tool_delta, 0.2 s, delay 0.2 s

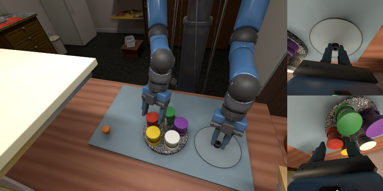R -11 465 335, -20 94 -27, 81 0 -59, 63. L 221 520 240, -18 94 -29, 85 0 -52, 23. Base. Camera 553, -7 72 70, 99 10 0

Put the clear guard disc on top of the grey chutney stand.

R495499489500500500500 L499500498500500500491 B500500500
